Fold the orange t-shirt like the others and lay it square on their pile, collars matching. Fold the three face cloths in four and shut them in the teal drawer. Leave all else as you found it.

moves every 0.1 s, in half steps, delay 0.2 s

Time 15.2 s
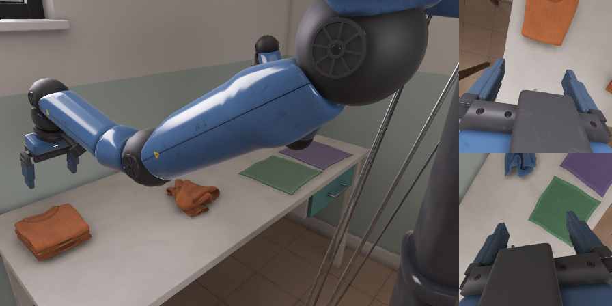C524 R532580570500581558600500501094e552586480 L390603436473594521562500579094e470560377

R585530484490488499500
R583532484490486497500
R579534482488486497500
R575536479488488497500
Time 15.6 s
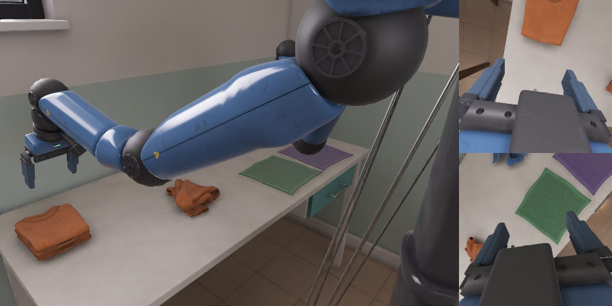C524 R549586567495585552600499510094e561589477 L391603436473594521562500579094e470560377

R575536479490488497500
R575536477490486499500
R576536475488486499500
R574540475488488497500
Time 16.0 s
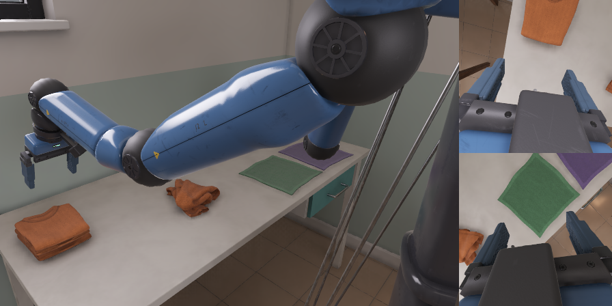C524 R566594562492589545598498520094e569591474 L391603436473594521562500579094e470560377

R572540475490488497500
R570540474490488497500
R568540474490488497500
R568540472488486497500
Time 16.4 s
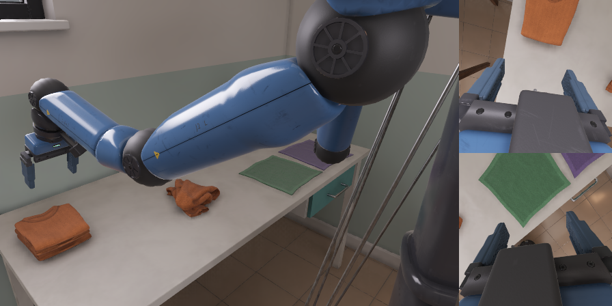C524 R582603557489593536595499531094e575593470 L391603436473594521562500579094e470560377

R568542470489484495500
R568544468491482491500
R567546466492482487500
R563546462490480487500
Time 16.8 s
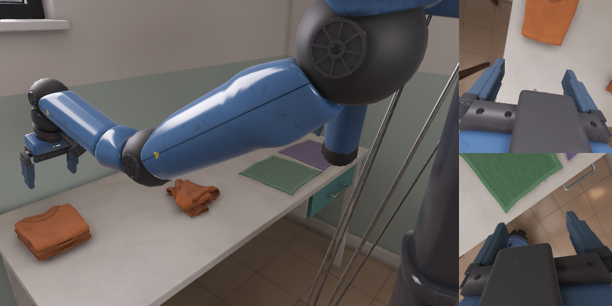C524 R597612550488596527591500541094e580593468 L391603436473594521562500579094e470560377

R560546457490480487500
R558548453490480487500
R557550451490480487500
R555552448492480487500
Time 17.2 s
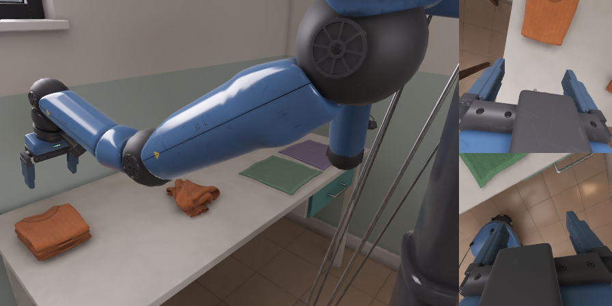C524 R612623542493598518583495555094e583594464 L391603436473594521562500579094e470560377

R553552446492480487500
R551550446490482487500
R540540457491486489500
R526528471495490493500
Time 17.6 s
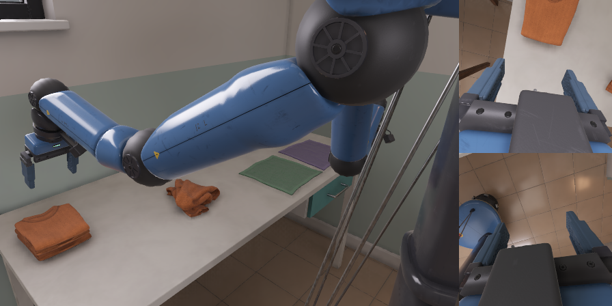C524 R624634530501599511573492568094e583596458 L391603436473594521562500579094e470560377

R514514486
hold
hold
hold
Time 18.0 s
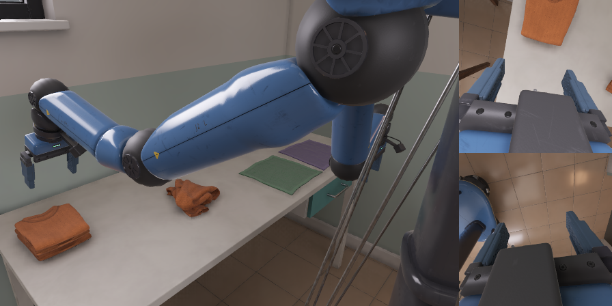C524 R630641523505600506567492574094e582597454 L391603436473594521562500579094e470560377

hold
B500499499
B504495493
B510488482
B517479469
B523470457
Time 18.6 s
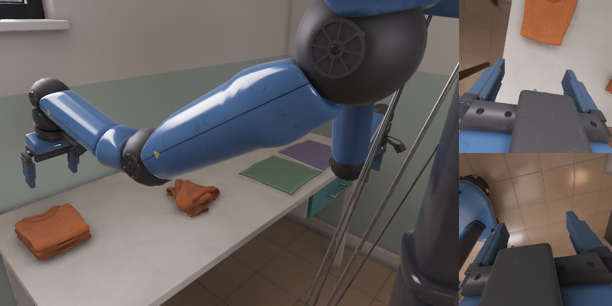C524 R631641523505600506568492573094e583597455 L391603438473594521562500578094e470560379

B528464449
B530461444
B530460442
B529461443
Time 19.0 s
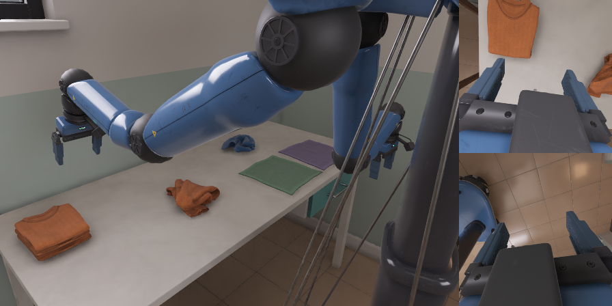C524 R644640529506600506576491564094e588597468 L395603474476594525571500570094e466560406

R503498494 B527464448
B523469455
B518476464
B512485476
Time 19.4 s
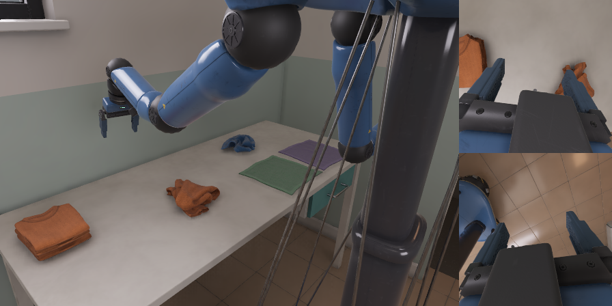C524 R664641535507600504586492550094e598597484 L410603525481594528583500556094e467560444

B506493489
hold
hold
hold
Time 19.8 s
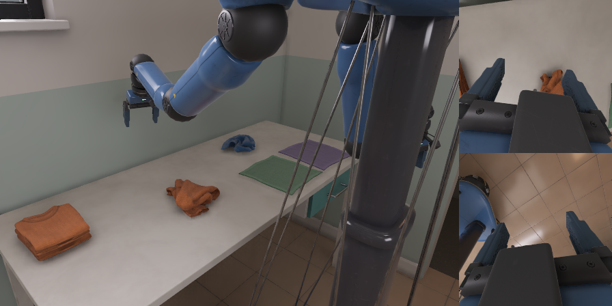C524 R674642537507600503590492543094e603597491 L419603547483594529587501550094e470560461

hold
hold
R480502514500494502500 L500506498 B500500500
R454498516500488502500 L500508484498502500500
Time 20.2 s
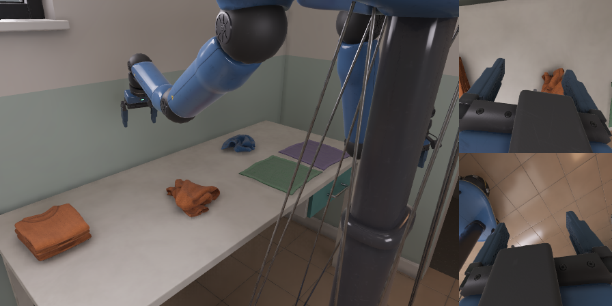C524 R673641535507600504590492543094e603597490 L419602544483594530587500550094e470560460

R431492520500484502500 L496510467498504498500
R414490524500480502500 L495512461498504498500
R410492529500478504500 L497516461496504500500
R409496531500478504500 L500516466496504500500
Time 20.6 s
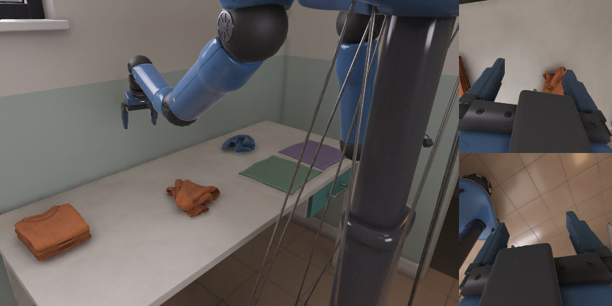C524 R664641539506600504586493550094e599598489 L419604542484594529587500549094e470563458

R413500534500478504500 L502516468496504498500
R413500532500478504500 L502516468498504498500
R414498530500478504500 L502514466498504500500
R412496527499478506500 L500516464496504500500
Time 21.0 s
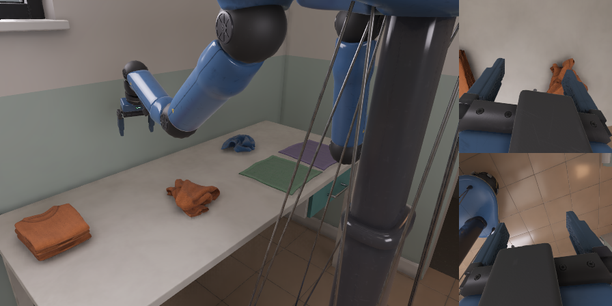C524 R644639546503600504577495564094e590600486 L418608533486595527589500546094e471569453

R414496530499478506500 L500516464496504498500
R414500530500478504500 L502516466498504498500
R414500530501478504500 L504518468496504498500
R416500528501478504500 L504516470496504498500
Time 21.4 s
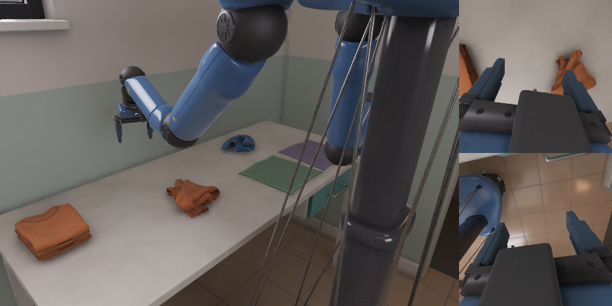C524 R625639553499600504565498576094e586600484 L418611526488596525590500543094e471574448

R416500528500478504500 L504516468496504500500
R416498528500478504500 L506516468496504500500
R418498528499478506500 L506516468498504498500
R418500528499476506500 L506516470498506498500
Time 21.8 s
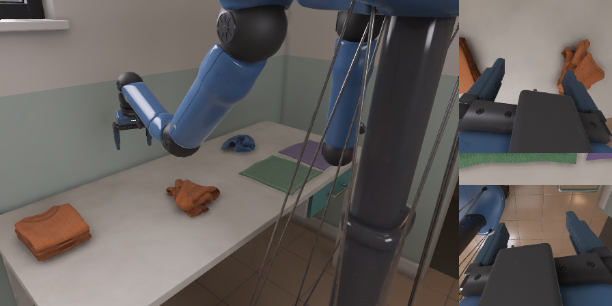C524 R605639560497600503550499586094e584600484 L419615519489597523592500540094e473578444

R416500524499474506500 L506518470496512500500
R415500522501472506500 L508516471498516500500
R413504515501472508500 L510518471498518500500
R412506509499472508500 L508518471498518500500
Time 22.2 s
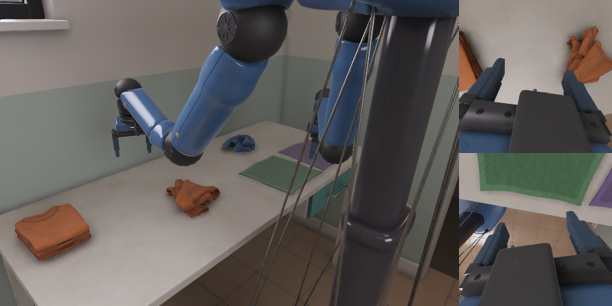C524 R587639566493600501533501594094e583600488 L420619512492597522594500535094e474582439

R411506505499472506500 L508518471498518500500
R411508501499472506500 L510516471498518500500
R410510497499472508500 L512518471498518500500
R410510495501472508500 L512518471498518500500
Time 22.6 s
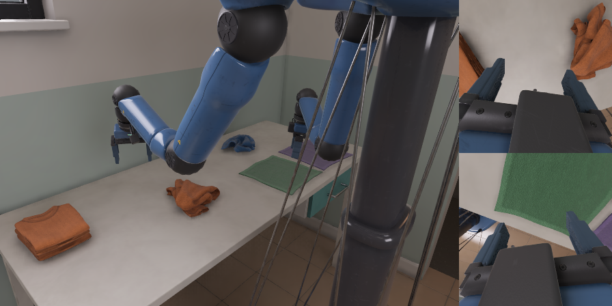C524 R567640569488599499512502599094e581599492 L422623505495597522598500521094e476585434

R410512491501472508500 L512518471496518500500
R407514484499470508500 L511518473496518500500
R407516482499472506500 L513518473498518500500
R407516482499472506500 L513518473498518500500
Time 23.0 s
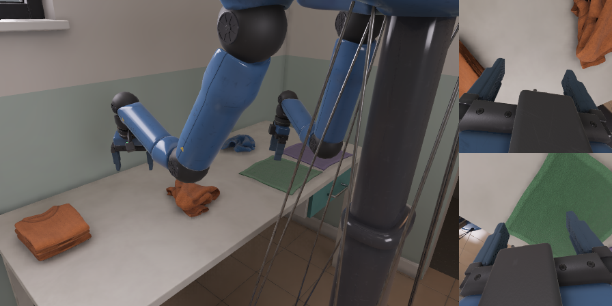C524 R546643568484599496490503599094e577599494 L424627499498598520600501507094e478588430

R408516480499472508500 L513518473498518500500
R408516476499472508500 L513516473498518500500
R408518474499472508500 L516518472498518500500
R410516477499472508500 L515518474498518500500
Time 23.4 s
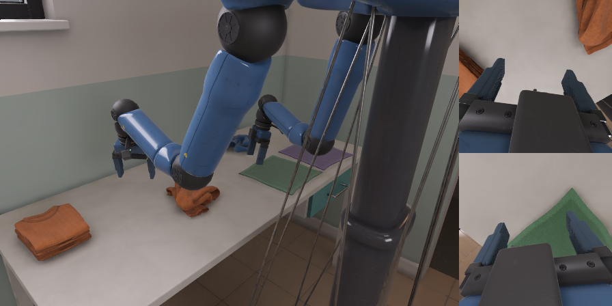C524 R525647564481598491468502595094e571598498 L427631493501598519600501493094e481591426

R430514481499478506500 L513514479498514500500
R453510486501486504500 L508510487498508500500
R477504493502494502500
L502500498500502500500
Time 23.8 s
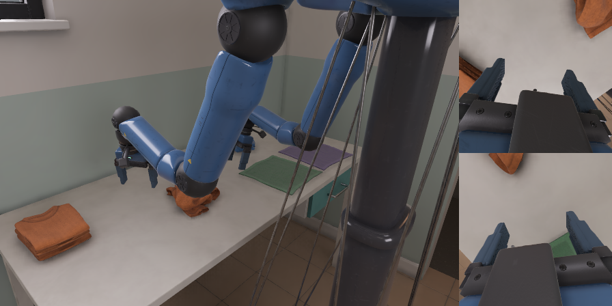C524 R507651559479597486449501586094e564595501 L430635488503598517598500480094e484593422

L502498500
hold
hold
hold
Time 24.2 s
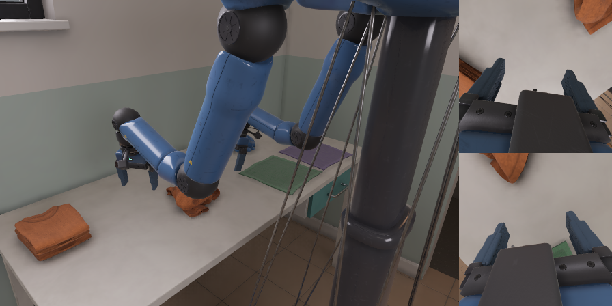C524 R503651558478597486447500585094e563595502 L431636487504599517598500478094e484593422

R499500490500506498496
R499502478500514496488
R496504467503522494500
R493504461503528492483
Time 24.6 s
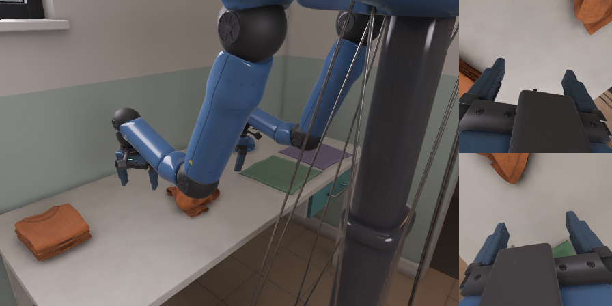C524 R503651557479597487450501586094e564595501 L431636487504599517598500478094e484593422

R493506459503528492500
R493508461503528492493
R493510463501530490500
R492510465501530490492
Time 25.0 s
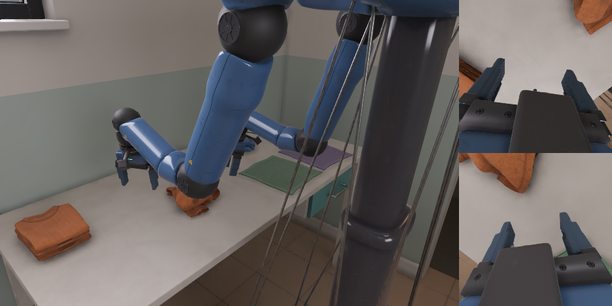C524 R502653548482598493469501595069e566598494 L431636487504599517598500478094e484593422

R492510469503528492500
R492510469503528492494
R492512469501530492500
R490512470499530494495
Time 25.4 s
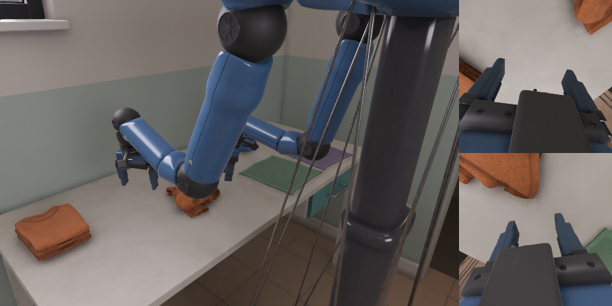C524 R500655541488599498491501600054e567599490 L431636487504599517598500478094e484593422

R489514472499530496500
R489516474499530494494
R487518474499530494500
R487518476499530494494
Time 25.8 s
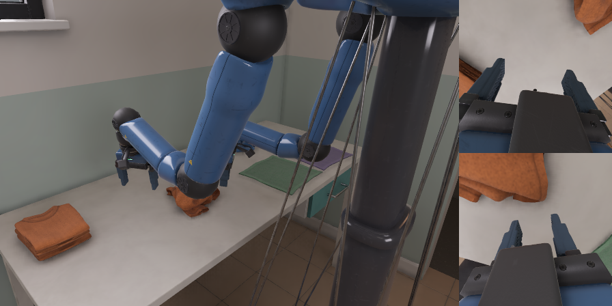C524 R498658534493600500515501599043e567599487 L431636487504599517598500478094e484593422

R487520478499530494500
R486522480499528496497
R490518487499522496500
R493510491498516498500
